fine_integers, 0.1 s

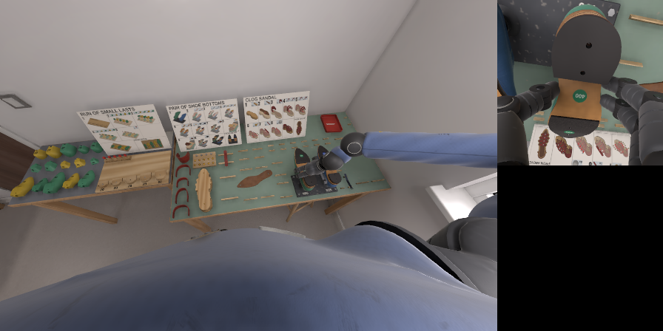R 534 -328 124, 30 7 -95, -24 97 0, 55, tips 0 -39 176, 15 38 177, -15 40 178. Base. Camera 121 -10 943, 49 0 -87, -1 -100 -1
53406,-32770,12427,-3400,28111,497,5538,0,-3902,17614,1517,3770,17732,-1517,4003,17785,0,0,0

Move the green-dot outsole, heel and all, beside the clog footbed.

53409,-32790,13976,-3389,28112,493,4074,0,-2341,17286,1517,2698,17532,-1517,2542,17492,-2,1,1
